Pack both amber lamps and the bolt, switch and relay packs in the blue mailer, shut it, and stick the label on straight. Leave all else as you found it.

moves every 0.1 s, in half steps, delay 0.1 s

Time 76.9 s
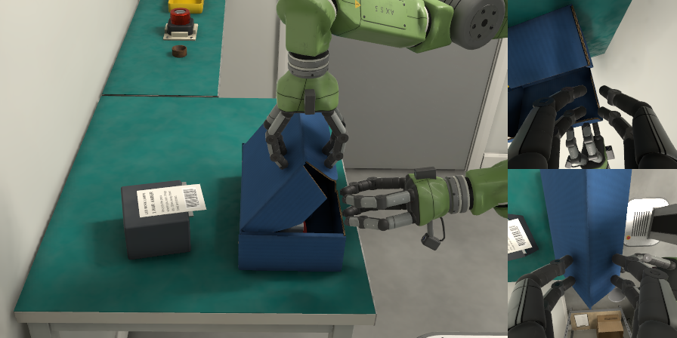C535 R522643457504600500600496501055t518467647i518537647m482537647r482467647e586595492 L543658443402518501493468405023t519520647i518481647m482481647r482519647e667631401

R504514502501500512500 L520498486486516480500r500503500
R506516503500500516500t500506498i500488498m500488498r500508498 L510498497483520476500
R506516503500500518500 L504498498483520476500i500499500
R504516502500500518500t500504499 L500498498484518478500e508464535
R506516503500502518500i500492499m500493499 L500500500484518480500e504488533
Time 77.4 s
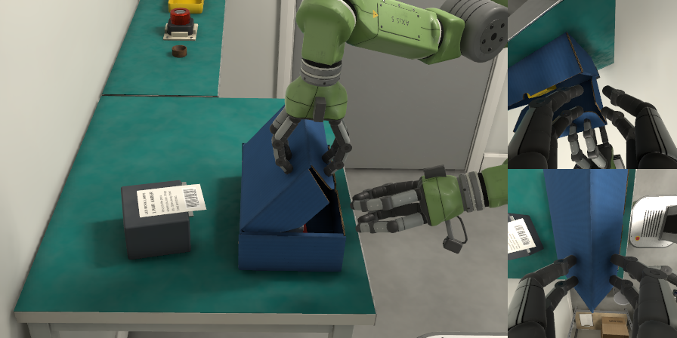C535 R523645457492600500600508501048t518470646i518534646m482533646r482470646e591601494 L546658440407536511474460412028t519522647i518478647m482478647r482522647e674622406

R508516503500502518500i500494499r500506499 L500502502484520480500
R510518503500500520500e519520506 L500504502482520478500e488506531
R512526503501500528500e523510509 L496510496477526469500e471524539
R518534502500500536500e539510513 L491516489472534461500e446538546
R524540503500500538500r500503500e548512518 L488522481471538456500e419540541
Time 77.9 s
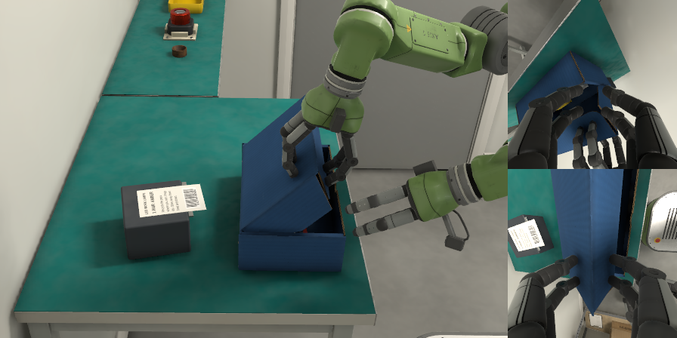C535 R526650457469595501595531501043t518473645i518532646m482531646r482473645e606609499 L545662439425563521443455431028t519522647i518478647m482478647r482522647e668624417

R526542503498500536500 L485528472469538456500e400530527
R522544505498500536500 L480532465469538456500
R518544504498500534500 L472536465469536454500
R514540504501500530500 L460538467469536456500
R510536503501500524500 L447538474469534456500
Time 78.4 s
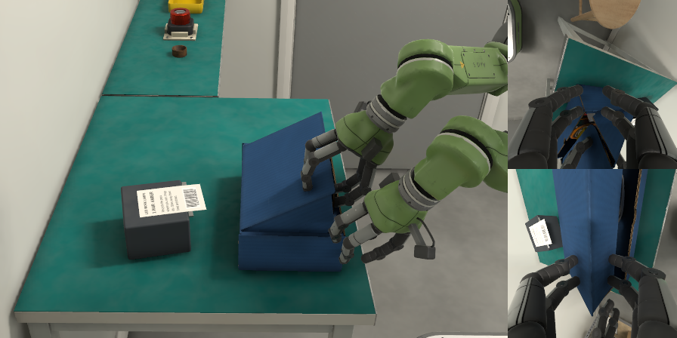C535 R531658457444583499583556500043t518472646i518531645m482531646r482472645e622618506 L541670431459589521412468464028t519522647i518478647m482478647r482522647e645628421

R506528503500500518500 L432536482468532460500
R502520502498500514500 L421532491472530465500
R500514502499500508500 L424526497477524471500
R498510504500502504500 L436518499482518478500
Re498548498 L456514501489512487500
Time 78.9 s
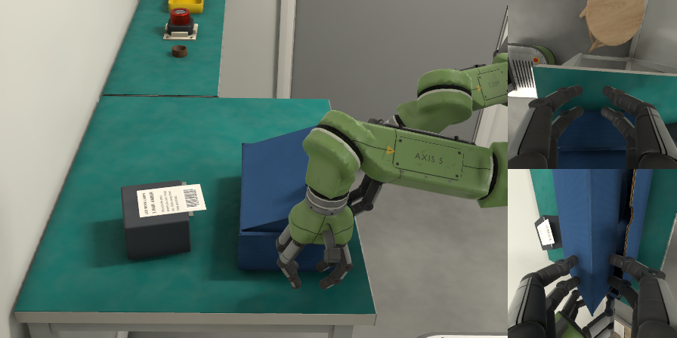C535 R532663457434575499575566500043t518472646i518531645m482531646r482473645e628623511 L523679427494600504400495495028t519522647i518478647m482478647r482522647e606622422

R498504502500500502500 L476508501493506493500
L492502501496502498500
hold
hold
hold
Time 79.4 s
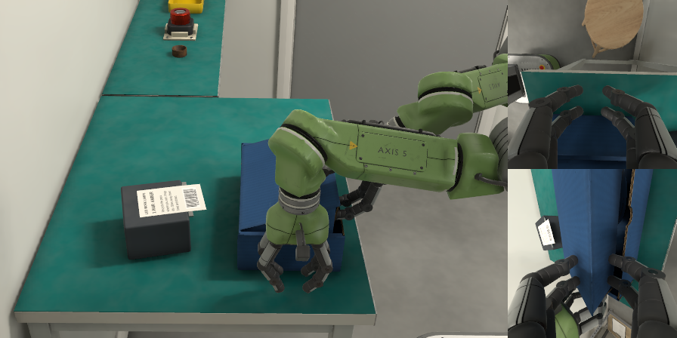C535 R532663457433574499574567500043t518472646i518531645m482531646r482472646e629623511 L518681427500600500400500499028t519522647i518478647m482478647r482522647e595619423

R498500502501502492500i500498500m500497500r500502500
R498498502500502484500t500501500i500499500m500499500r500501500
R500496502499500474500t500499500i500501500m500501500r500499500
R502494502500500466500t500498500r500498500
R502492502500500462500t500498500i500501500m500500499r500498500
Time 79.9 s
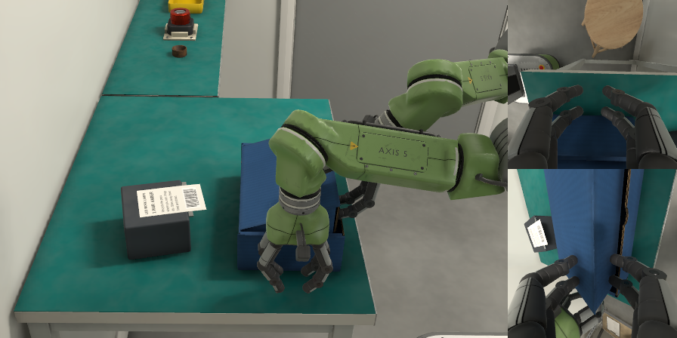C535 R532663457447585500585553500049t518470646i518535646m482534646r482470646e623620508 L518681427500600500400500499028t519522647i518478647m482478647r482522647e595619423

R502492502500500462500t500498500m500500499r500498500
R504494502500500466500t500493500i500505500m500505500r500493500
R508498501499500470500t500487501i500509501m500510501r500487501
R512506501501500476500t500486501i500507501m500508501r500486501
R512512501500500482500t500489500i500504500r500489500
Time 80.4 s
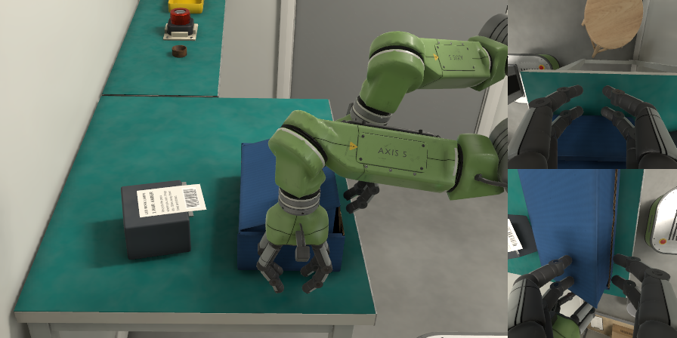C535 R534662457472596499596528500065t518460646i518541647m482540646r482460646e615614503 L518681427500600500400500499028t519522647i518478647m482478647r482522647e595619423

R512522501499500488500t500493500r500493500
R512528501501500494500r500497500
R510530501500500496500t500505501i500493500m500493500r500508501
R508526501t500511500i500488499m500488499r500515500
R504520500t500512500i500488499m500488499r500517500
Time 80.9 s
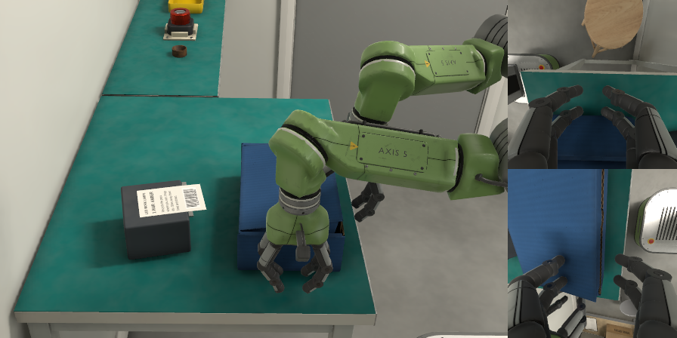C535 R537668457479598499598521501065t518456647i518537646m482537646r482455646e613614502 L518681427500600500400500499028t519522647i518478647m482478647r482522647e595619423

R506516501t500512499i500491499m500491499r500518499
R504512500t500508499i500494499m500494499r500515498
R504510502t500498500i500508501m500508501r500499500
R502508502t500490501i500514501m500514501r500489501
R502508502r500485501
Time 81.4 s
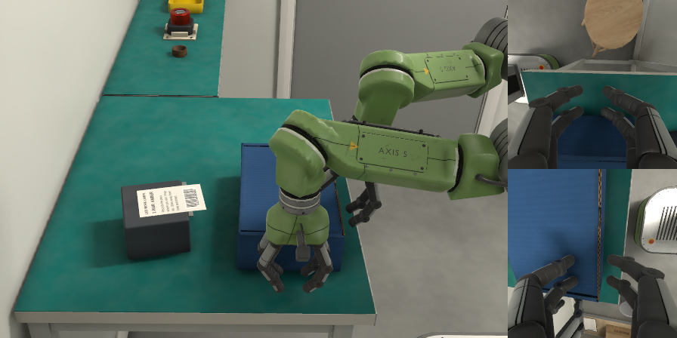C535 R537671457479598499598521501057t518462646i518536646m482536646r482465646e613615502 L518681427500600500400500499028t519522647i518478647m482478647r482522647e595619423

R500502500r500486501
R500500500r500490501
R500490500
R500476502r500502500
R499456508r500505499
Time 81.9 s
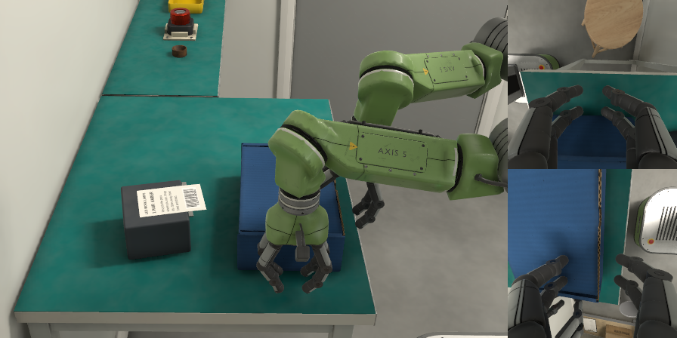C535 R537670457480598500598520501069t518457647i518542646m482542646r482451647e613615502 L518681427500600500400500499028t519522647i518478647m482478647r482522647e595619423

R497444522500500498500
R488452553500500496500r500503500 L502498502
R478470584501500492500
R472484601501500490500e485480526 Le498502500
R470492603501500490500e481488526
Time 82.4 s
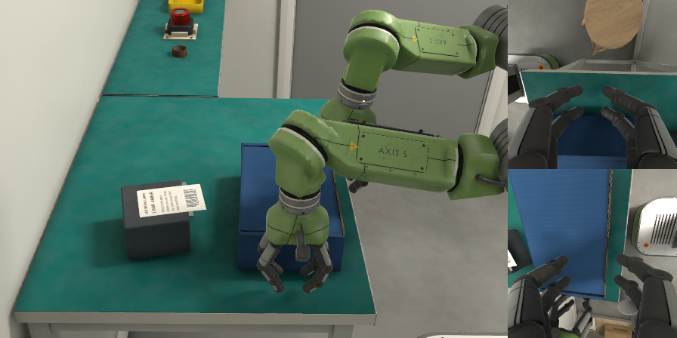C535 R534659470483599499599517501070t518457647i518543646m482542646r482456647e612611505 L518681427500600500400500499028t519522647i518478647m482478647r482522647e595619423

R470492601501502492500e477496526
R472490601501502492500
R470486601501500492500
R470484601501500494500
R470484601501500494500
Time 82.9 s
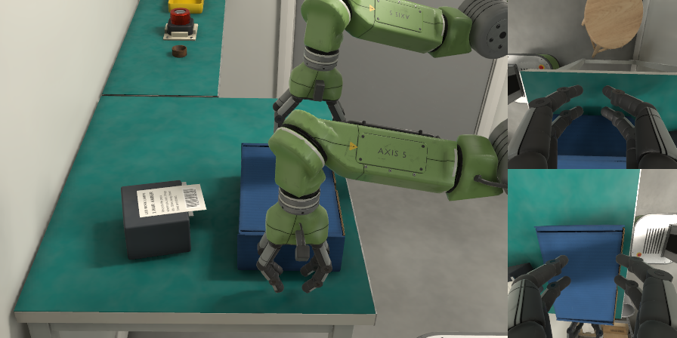C535 R524657501492600499600508500070t518457647i518543646m482542646r482457647e605607514 L518681427500600500400500499028t519522647i518478647m482478647r482522647e595619423

R470484599503500494500
R470484599503500494500
R472486601501500494500
R472486601501500494500
R474486602503500494500
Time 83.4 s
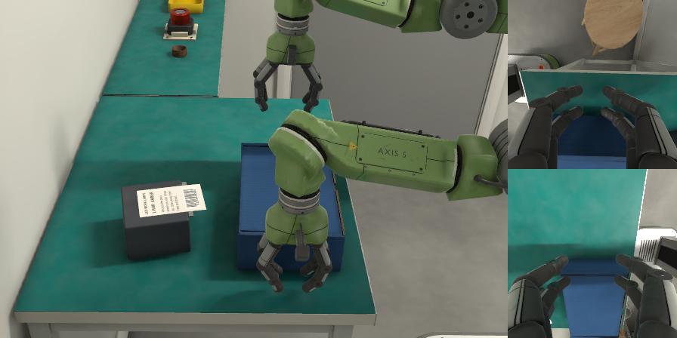C535 R517654525498600499600502500070t518457647i518543646m482542646r482457647e596602521 L518681427500600500400500499028t519522647i518478647m482478647r482522647e595619423

R474486600503500494500
R477488598501500494500
R479488590501500494500
R483490579502500496500e459482538 Le496498500
R488492555502500498500e471494527 Le496496500
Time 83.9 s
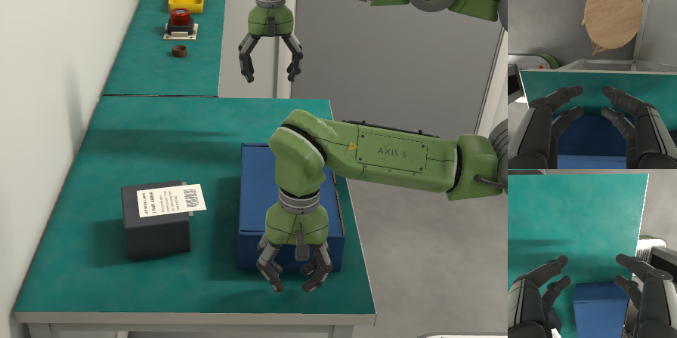C535 R510651551504600499600496501070t518457647i518543646m482542646r482457647e584594532 L518681427500600500400500499028t519522647i518478647m482478647r482522647e595619423

R494494532e480496516
R499496512e489498507
R502498502e494500501
Re496500500
R502498498500500500500
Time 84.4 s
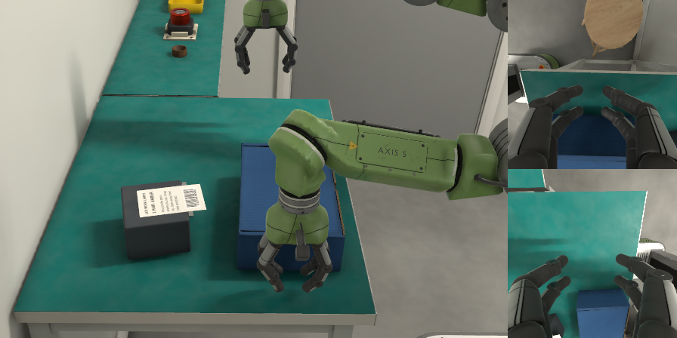C535 R509650558505600500600495501070t518457647i518543646m482542646r482457647e580593536 L518681427500600500400500499028t519522647i518478647m482478647r482522647e595619423

hold
R502498498
L502498502
L500498520500502500500
L498498538
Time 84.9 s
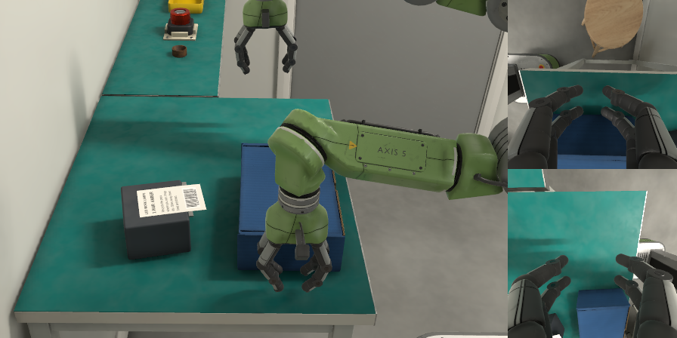C535 R509650558505600500600495501070t518457647i518543646m482542646r482457647e580593536 L518681428500600500400500499028t519522647i518478647m482478647r482522647e595619423

L500498538
L503500530
L501500524
L501498526
L502498536
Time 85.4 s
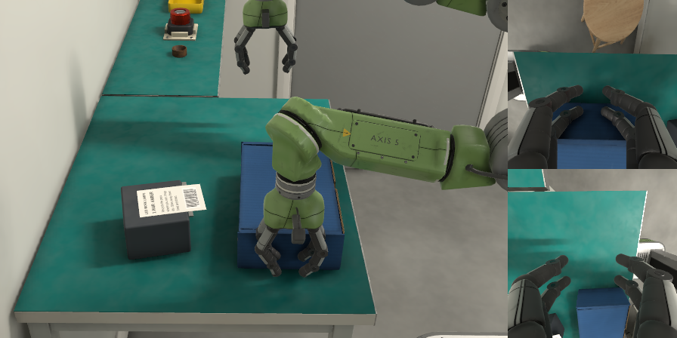C535 R509650557505600500600495501070t518457647i518543646m482542646r482457647e580593536 L517681436500600500400500500028t519522647i518478647m482478647r482522647e594618426

L502498549
L503498565
L503500575
L503498579
L503498579
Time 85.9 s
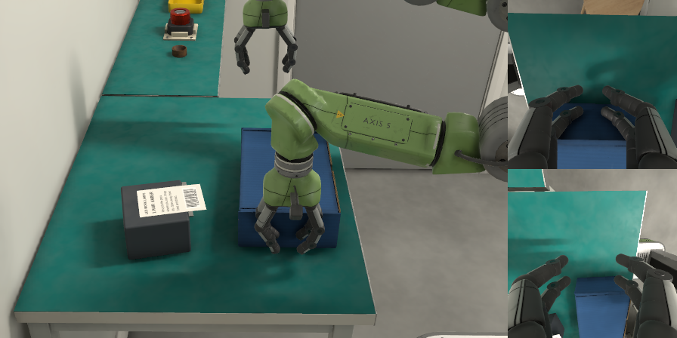C535 R509650557505600500600495501070t518457647i518543646m482542646r482457647e580593536 L517681452500600500400500500028t519522647i518478647m482478647r482522647e593617431

L503498579
L503498577
L503498577m500500499
L503498575
L503498577
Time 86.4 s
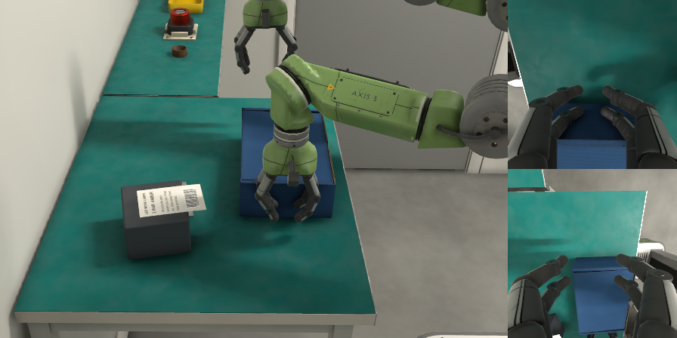C535 R509650558505600500600495501070t518457647i518543646m482542646r482457647e580593536 L517681472500600500400500500028t519522647i518478647m482478646r482522647e589613441

L501498575r500499499
L503498565
L504498553m500499501
L504498539
L501494524
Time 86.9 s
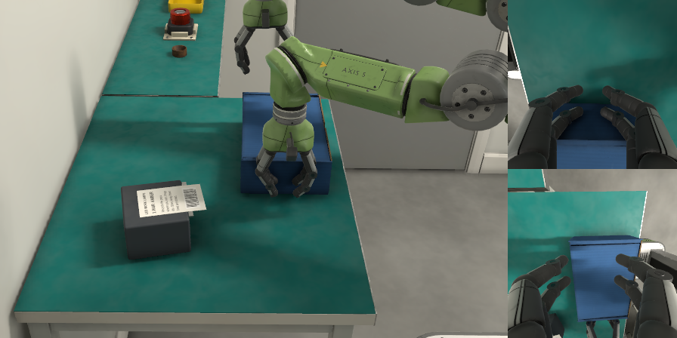C535 R509650558505600500600495501070t518457647i518543646m482542646r482457647e580593536 L518681490500600500400500500028t519522647i518478647m482478646r482521646e584608451

L500478500500500504500r500501500
L497464477499500512500r500501501
L490468465499498528500m500501500
L482482462497494544500
L476490463494492556500
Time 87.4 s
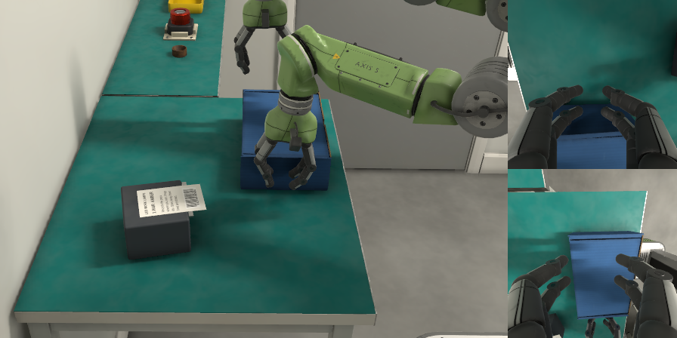C535 R509650558505600499600495501070t518457647i518543646m482542646r482457647e580593536 L515675487486599499401486499028t519522647i518478647m482478647r482522647e589611449

L470494464493492560500
L463496468493492560500
L461498471493492562500
L459498473493492562500
L457500475493492562500
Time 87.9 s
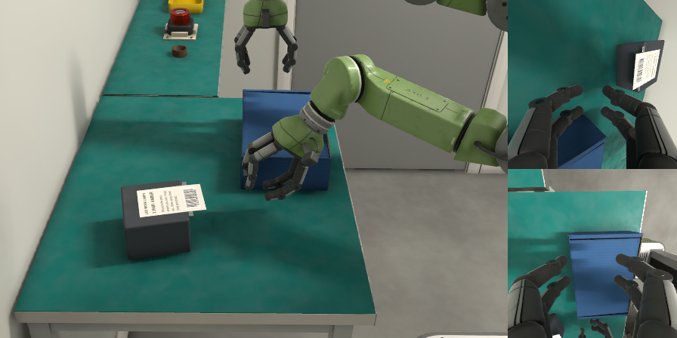C535 R509650558505600499600495501070t518457647i518543646m482542646r482457647e580593536 L504673479438578490422437494028t519522647i518478647m482478647r482522647e606625442

L457500475493492562500
L458500477493494562500
L464500480494494556500
L468502482494494550500
L474502485495496542500
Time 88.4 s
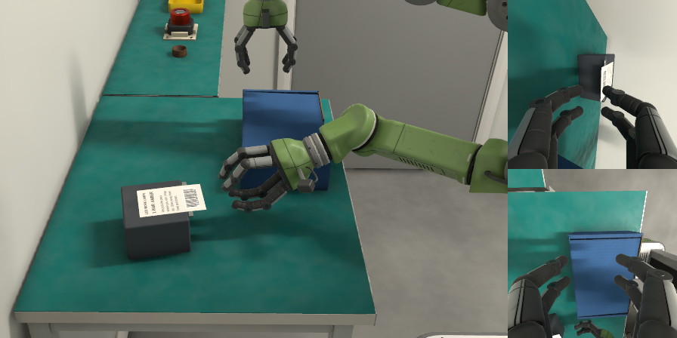C535 R509650558505600500600495501070t518457647i518543646m482542646r482457647e580593536 L491672472407532480469405495028t519522647i518478647m482478647r482522647e610634440

L481502488496498532500
L489500491497498522500
L495498493498498514500
L498498496
L500498498500500502500
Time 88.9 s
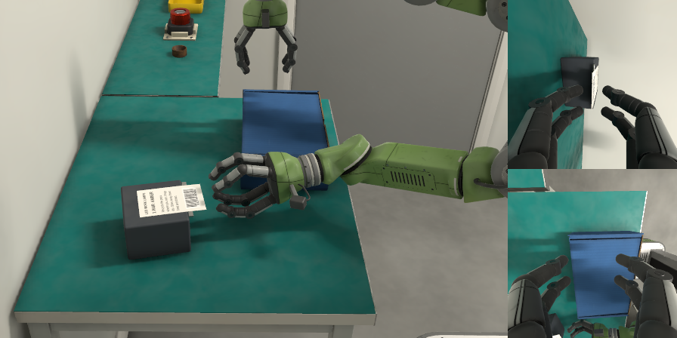C535 R509650558505600500600495501070t518457647i518543646m482542646r482457647e580593536 L487672471403514478486401497028t519522647i518478647m482478647r482522647e607635442

hold
L502498498
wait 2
L502498496
L503498494
hold
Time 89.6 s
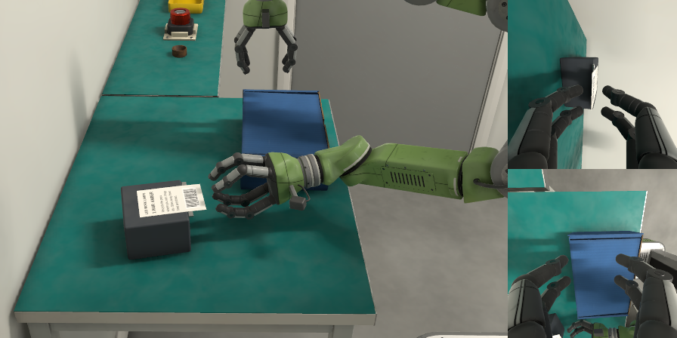C535 R509650558505600499600495501070t518457647i518543646m482542646r482457647e580593536 L487672470403514479486401497028t519522647i518478647m482478647r482522647e607635442

hold
hold
Rt500505499i500495500m500495500r500505500 L489500495t500494500i500505500m500505500r500494500
L475500493
Rt500505500i500495500m500495500r500505500 L469500492t500494500i500505500m500505500r500494500
Rt500505500i500495500m500495500r500505500 L473504491t500494500i500505500m500505500r500494500
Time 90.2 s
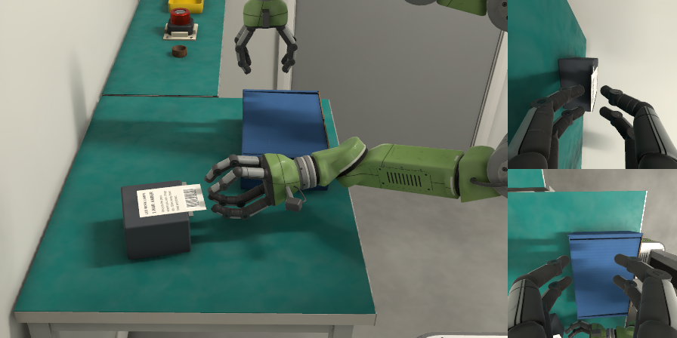C535 R509650558505600500600495501063t518461646i518539646m482539646r482460647e580593536 L485672470403514478487401497021t519518647i518481647m482481647r482518647e605634443

Rt500505500i500495500m500495500r500505500 L481502494t500494500i500505500m500505500r500494500
Rt500505500i500495500m500495500r500505500 L489500495t500494500i500505500m500505500r500494500
Rt500505500i500495500m500495500r500505500 Lt500494500i500505500m500506500r500494500
Rt500505500i500495500m500495500r500505500 L498498498t500494500i500505500m500506500r500494500
Rt500505500i500495500m500495500r500505500 Li500505500m500506500r500494500
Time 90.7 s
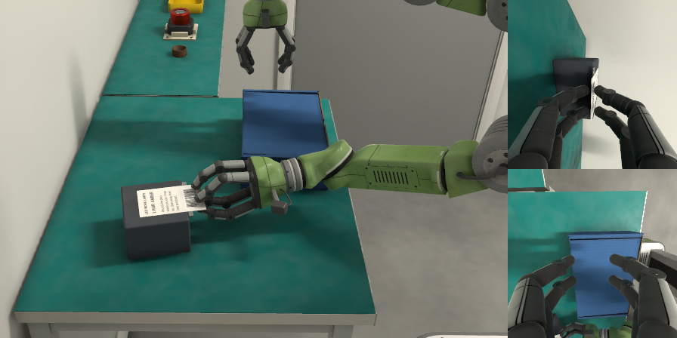C535 R509650558505600500600495501049t518468646i518533646m482533646r482467647e580593536 L479673468403514478487401497005t519509647i518488647m482488647r482510647e600632445

Rt500505500i500495500m500495500r500505500 L500498498t500499500i500505500m500506500
Rt500505500i500495500m500495500r500505500 L500500496t500498499i500501499m500502499r500498499
Rt500504500i500495500m500495500r500505500 L498498496t500487493i500515492m500516491r500483491
Rt500504500i500496500m500495500r500505500 Lt500477486i500528482m500529481r500469480
Rt500504500i500496500m500495500r500505500 Lt500471481i500537474m500538472r500461471
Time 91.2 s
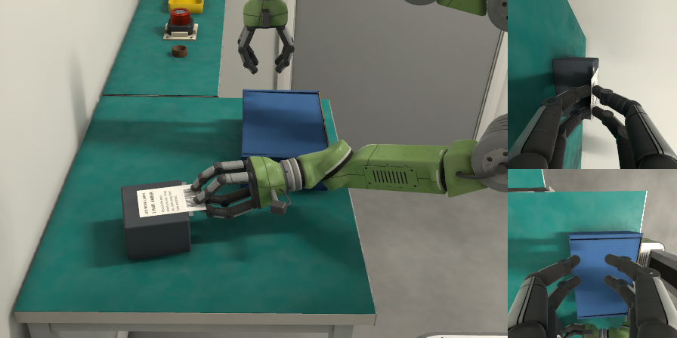C535 R509650558505600499600495501033t518476646i518525646m482525646r482475647e580593536 L479673468403514479487401497000t519505646i518493646m482493646r482505646e599631445

Rt500504500i500496500m500495500r500505500 Lr500463472
Rt500504500i500496500m500495500r500505500 Lt500473483r500464473
Rt500504500i500496500m500495500r500505500
Rt500504500i500496500m500495500r500505500 L504494498
Rt500504500i500496500m500495500r500505500 L508468499
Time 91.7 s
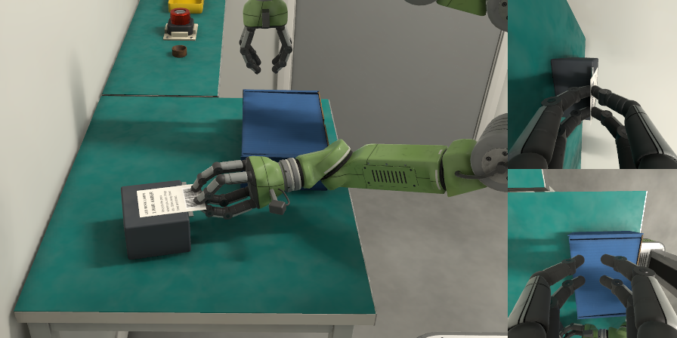C535 R509650558505600499600495501022t518482646i518520646m482518646r482481647e580593536 L479673468403513478487401498000t519503646i518493645m482494646r482504646e599631445

Rt500504500i500496500m500495500r500505500 L516442502
Rt500504500i500496500m500495500r500505500 L525426511502502500500
Rt500504500i500496500m500495500r500505500 L533430524
Rt500504500i500496500m500495500r500505500 L543452547500504502500
Rt500504500i500496500m500495500r500505500 L551476566500506502500
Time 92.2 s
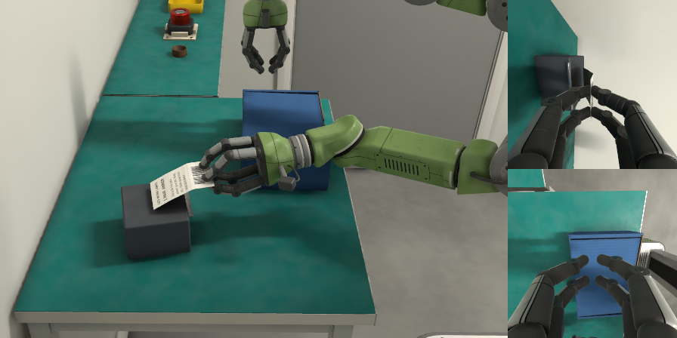C535 R509650557505600500600495501010t518488646i518514646m482511647r482488647e580593536 L483659471403515480486401497000t519503646i518493645m482494646r482504646e607633442

Rt500504500i500496500m500495500r500506500 L554490575500508500500
Rt500504500i500495500m500496500 L555494579500508500500
Rt500504500i500495500 L557498579500508502500
Ri500495500r500503499 L558498577500508502500
Rt500503499i500495498m500493497r500508497 L556498577500508500500
